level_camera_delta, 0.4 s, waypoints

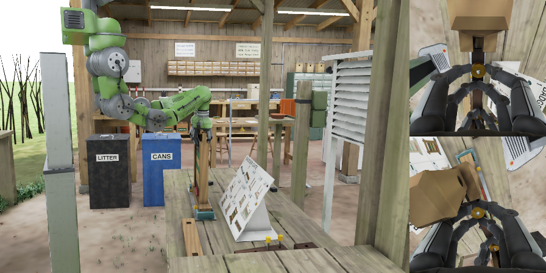R -9 334 1601, -1 100 8, -98 -3 21, 0, tips 19 -7 149, 18 8 146, -18 8 147, -18 -8 146. L -25 338 1715, 0 100 0, 99 0 12, 18, tips 19 18 145, 18 -16 145, -18 -5 145, -18 4 146. Base. Camera 1364, 0 18 98, 100 -1 0

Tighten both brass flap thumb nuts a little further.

R499500501500500500500t500509496i500492498m500500500r500500500 L498500497499510500485t499469482i501543471m500541466r500458465
